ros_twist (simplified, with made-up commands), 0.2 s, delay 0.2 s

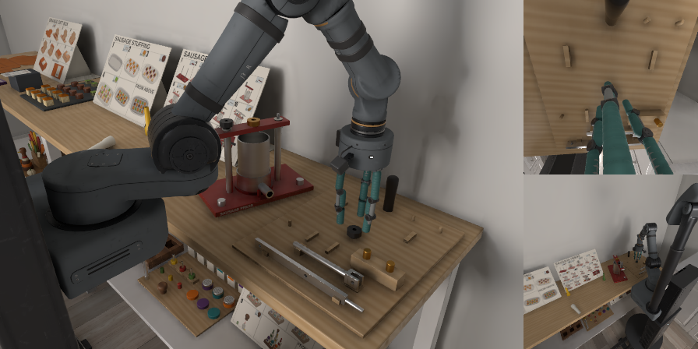R 498 -245 57, 0 0 -100, 70 -72 0, 50. Base. Camera -152 -612 546, 62 62 -47, 71 -71 0

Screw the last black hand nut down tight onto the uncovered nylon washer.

twist: {linear: {x: 0.000, y: -0.003, z: -0.073}, angular: {x: 0.00, y: 0.00, z: 0.00}}
gripper: {position: 0.050}
cmd_vel: {linear: {x: 0.000, y: 0.000}, angular: {z: 0.00}}
